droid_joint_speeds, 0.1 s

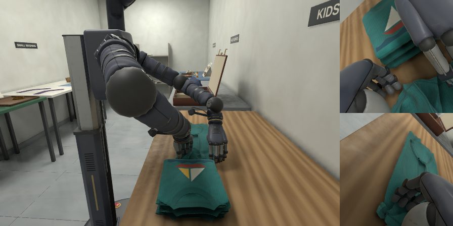R joints 50 76 -100 127 74 -18 -38, 295 -185 26, 8 11 -99, 19 97 13, 40, tips 15 20 124, 21 75 126, 4 74 125, -12 75 122, -28 77 109. L joints 61 -6 -90 65 83 -51 -36, 423 -209 26, 0 4 -100, 19 98 4, 39, tips 15 -20 124, 21 -74 126, 4 -74 125, -13 -74 121, -28 -77 109. Torso joints 742. Base. Camera 181 -907 443, 9 95 -29, 99 -10 -2

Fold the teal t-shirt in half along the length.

[-0.04, -0.06, -0.02, -0.09, 0.03, 0.05, -0.07, 0.59, 0.000, 0.000, 0.000, 0.000, 0.000, 0.000, 0.000, 0.000, 0.000, 0.000, 0.000, 0.000, 0.000, 0.000, 0.000, -0.06, -0.03, -0.01, -0.10, 0.00, 0.03, -0.08, 0.59, 0.000, 0.000, 0.000, 0.000, 0.000, 0.000, 0.000, 0.000, 0.000, 0.000, 0.000, 0.000, 0.000, 0.000, 0.000, 0.000, 0.000, 0.000, 0.00]
